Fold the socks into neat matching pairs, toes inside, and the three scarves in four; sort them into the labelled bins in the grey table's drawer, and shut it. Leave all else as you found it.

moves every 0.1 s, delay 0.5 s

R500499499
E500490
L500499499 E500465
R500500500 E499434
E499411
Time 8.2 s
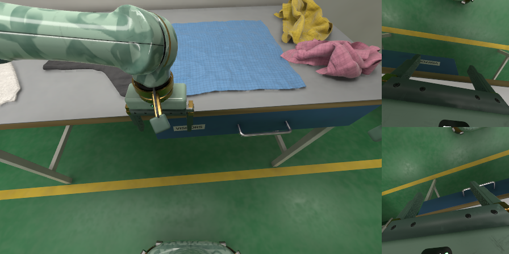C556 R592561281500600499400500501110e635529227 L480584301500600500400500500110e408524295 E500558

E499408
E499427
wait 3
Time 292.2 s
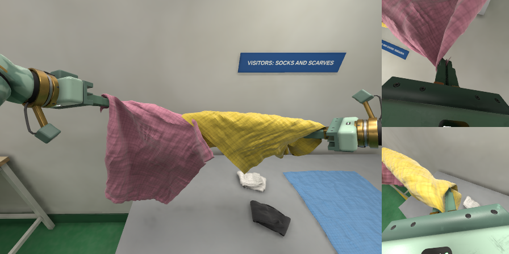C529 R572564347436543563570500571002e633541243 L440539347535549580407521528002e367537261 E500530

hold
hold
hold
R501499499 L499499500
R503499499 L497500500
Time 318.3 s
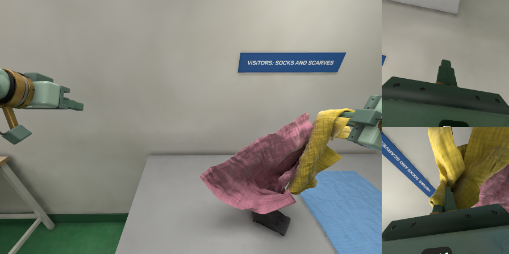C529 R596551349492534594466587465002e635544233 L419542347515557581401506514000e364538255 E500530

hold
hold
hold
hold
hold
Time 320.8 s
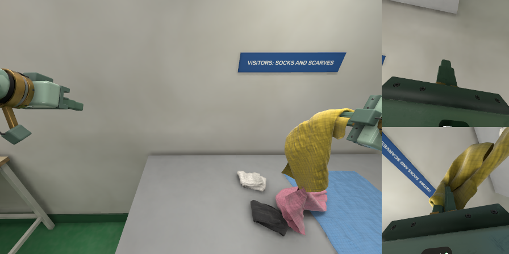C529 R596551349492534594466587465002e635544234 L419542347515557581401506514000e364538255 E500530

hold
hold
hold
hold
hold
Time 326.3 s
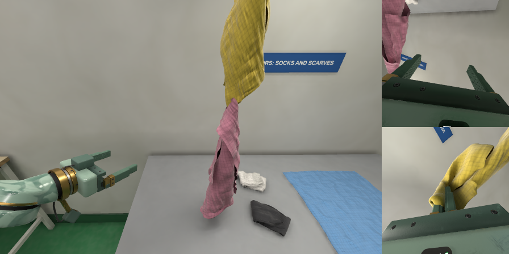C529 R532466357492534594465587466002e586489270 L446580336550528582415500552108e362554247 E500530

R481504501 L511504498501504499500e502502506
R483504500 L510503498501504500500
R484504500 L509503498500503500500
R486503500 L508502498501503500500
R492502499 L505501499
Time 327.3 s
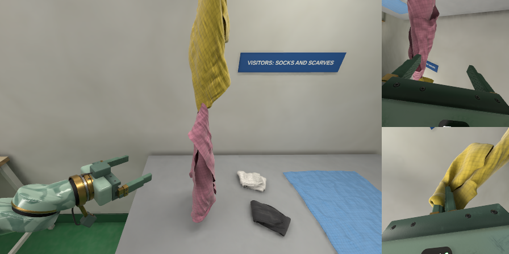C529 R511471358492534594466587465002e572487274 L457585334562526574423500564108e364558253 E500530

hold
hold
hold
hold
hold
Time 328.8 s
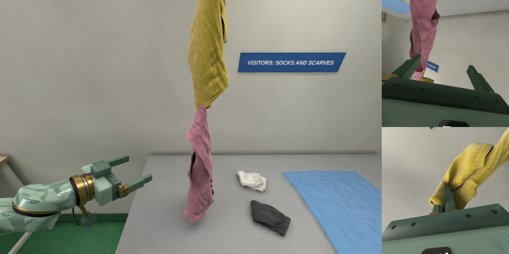C529 R511470358492534594466587465002e571487274 L457585334562526574423500564108e364558253 E500530

hold
hold
hold
hold
hold
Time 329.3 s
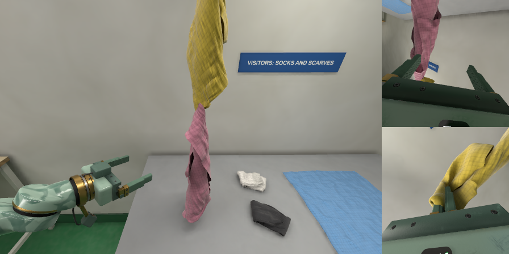C529 R511470358492534594466587465002e571487274 L457585334562526574423500564108e364558253 E500530

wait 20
L507497499
L514495498501499499500
L517494498502499498500
L519493498502499498500
L520492499502499499500
L521493499502498499500
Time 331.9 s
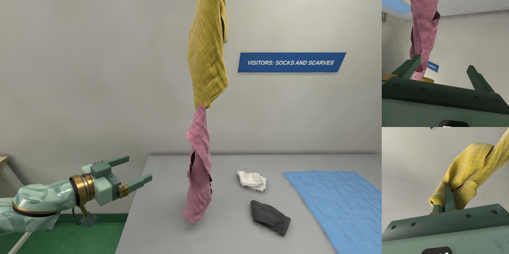C529 R511470358492534594466587465002e571487274 L457585334562526574423500564108e365558254 E500530

L522492498502498498500
L523492498502499498500e516508520
L524493499503499498500e516509520
L524493499503498498500
L523493499503498498500
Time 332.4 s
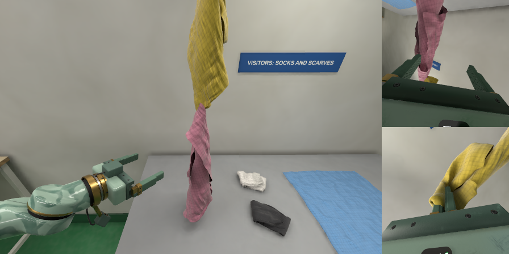C529 R511470358492534594466587465002e571487274 L467581334561522576422500562108e370563262 E500530

L523494499503498497500
L522495500502498497500
L521496500502498498500
L520497500503499498500e520510513
L519498501
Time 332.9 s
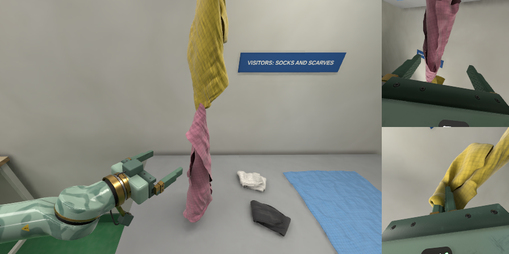C529 R511471358492534594466587465002e571487274 L480578333559516579420500560108e379570273 E500530

L518499504501500499500
L518500508
L517500513
L515500516
L514501518e515497511
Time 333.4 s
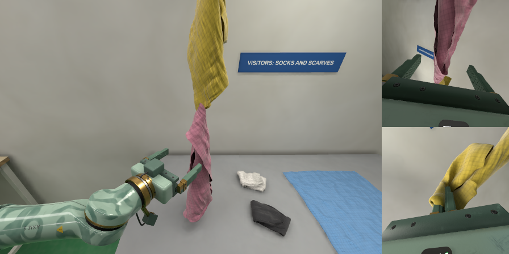C529 R511470358492534594466587465002e571487274 L492576334557510581418500557108e390576280 E500530

L513502520e515495511
L511502521
L510502521
L509502520
L508502519
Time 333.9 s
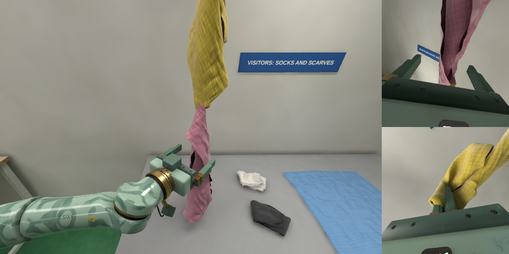C529 R511470358492534594466587465002e571487274 L501576341557509582418501557108e400578286 E500530

L506502517
L505502514
L503501507
hold
hold
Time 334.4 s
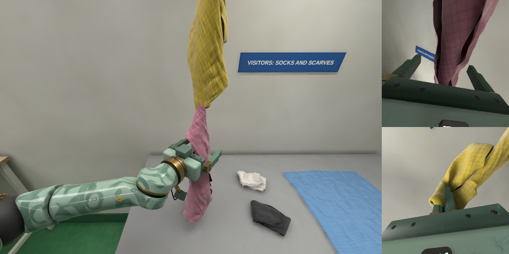C529 R511470358492534594466587465002e571487274 L507577352557509582418500557108e406576290 E500530

hold
hold
hold
hold
hold
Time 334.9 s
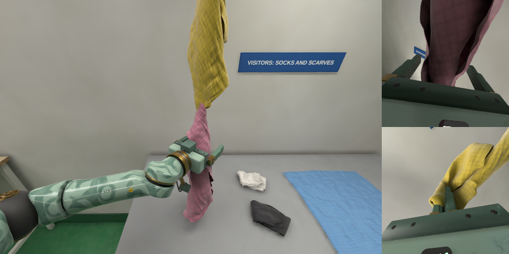C529 R511470358492534594466587465002e571487274 L509578357557509581418501557108e409576291 E500530

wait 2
L500499500500500500460
L500499500500500500460
L500500500500500500460
L500500499500500500490
L500499499500500500490
L500499499500500500490e500496501
L500499500500500500490
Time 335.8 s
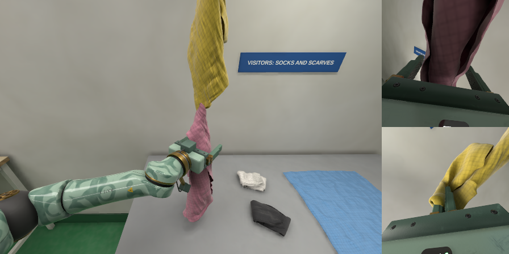C529 R511470358492534594466587465002e571487274 L509578358557509582418501557068e409576291 E500530

L500500500500500500490
L500500499500500500490
L500499499500500500490
L500499499500500500490
L500499499500500500490
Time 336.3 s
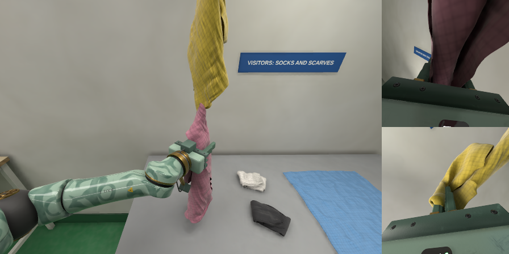C529 R511471358492534594466587465002e571487274 L509578358557509582418501557040e409575292 E500530

L500500500500500500490
L500500500500500500491
L500500499500500500495
L500499499500500500495
hold
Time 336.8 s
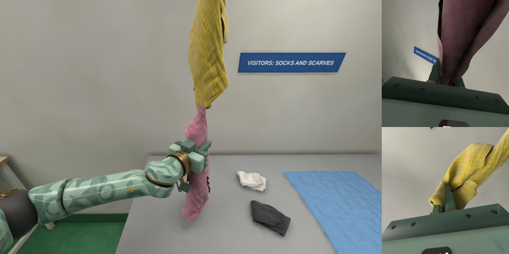C529 R511471358492534594466587465002e571487274 L509578358557509582418501557018e409575292 E500530

hold
hold
hold
hold
hold
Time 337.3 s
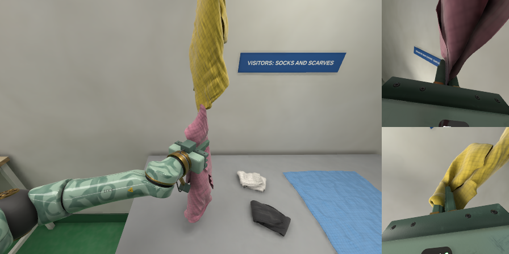C529 R511471358492534594466587465002e571487274 L509578358557509582418501557003e409575292 E500530

hold
hold
hold
hold
hold
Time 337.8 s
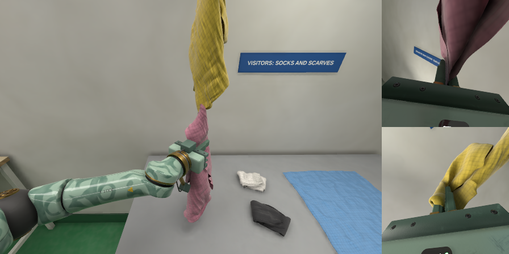C529 R511471358492534594466587465002e571487274 L509578358557509582418501557003e409575292 E500530

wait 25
R501502499503500500500
R501506500506500500500
R501508500508501500500
R500509500509501500500
R500510500510500500500
R500511500511500500500
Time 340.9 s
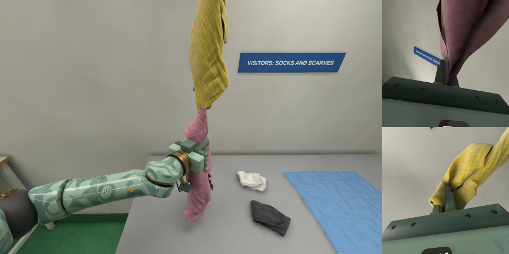C529 R511471358492533594466588466002e573487275 L509578358557509582418501557003e409575292 E500530

R501510500511500500500
R500510500510500500500
R500509500508500500500e506503500
R500506499507500500500
R500502499
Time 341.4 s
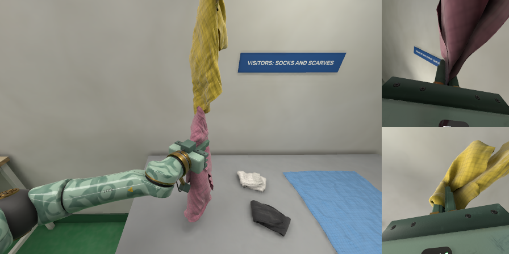C529 R512476359492517598466592482002e580491276 L509578358557509582418501557003e409575292 E500530

R500501499
hold
hold
L500500499502500503500
L500499499511501515500
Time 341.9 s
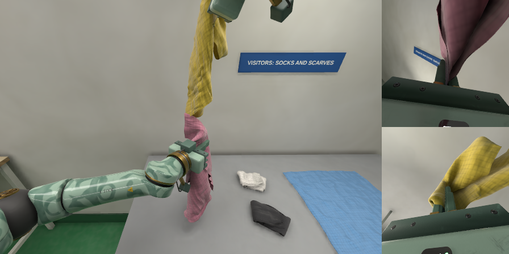C529 R511480359491500600466594497002e583493276 L509578358557509582418501557003e409575292 E500530

L501498499521503529500
L501498500525504535500e499468511
L500498500525504536500
L499498499525504535500
L500498499525504535500e503469507
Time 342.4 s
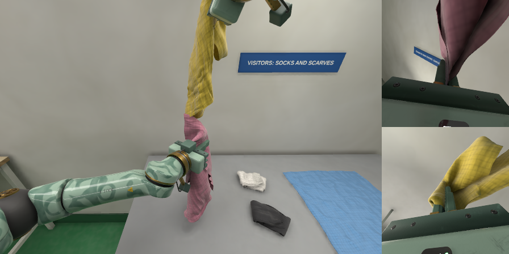C529 R511481359491500600466594497002e583493276 L509578358557509582418495557003e408574292 E500530

R500499499 L500498499525504535500
L501498499525504536500e509466506
L501499499525503536500
L500498500525503535500e513467504
L500498500525504535500
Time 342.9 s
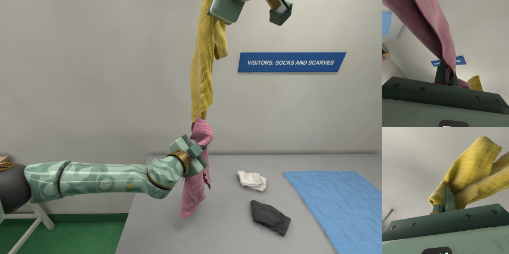C529 R511481359491500600466594497002e583493276 L509577357557508581451424542003e409557297 E500530

L500498499525504535500
L500499499524504535500e518467500
L501498499525503536500e515478500
L501498500525503535500e505494500
L500498500525504535500e502496499
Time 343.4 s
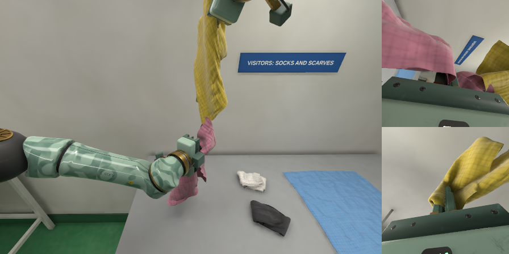C529 R511481359492500600466594497002e583493277 L509577358558508581517401498003e415539300 E500530

L499498499525504536500e501495499
L500498499525504536500e500499499
L501499499525504535500e499502500
L500499499525504535500e502498500
L500499499526504536500e502497500
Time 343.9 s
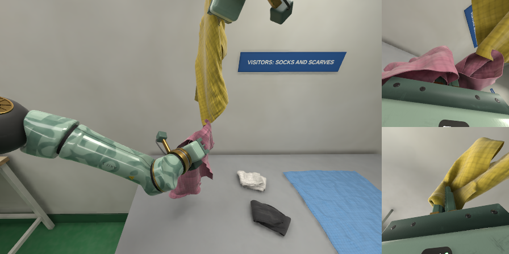C529 R511480359491501600466594497002e583492276 L509575357557509581571445456003e420529299 E500530

L500498499526504536500e500499500
L500498499525504536500e499496499
L500498500525504536500e500495499
L500499500526504536490e499500500
L500500499526504536500e499500500
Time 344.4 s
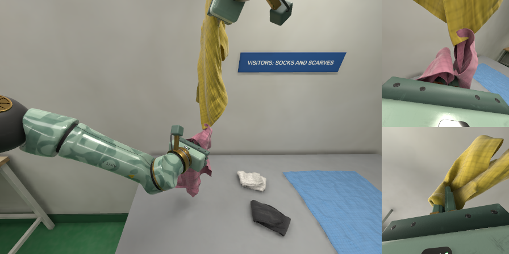C529 R511481359491501600466594496002e583493276 L509575357557509581578525442003e420528299 E500530

L499500499525504536500e501495499
L500500499525504536500e501495499
L500500499525505536500e500500500
L500500499524504534500
L500502498515502522500e507491499
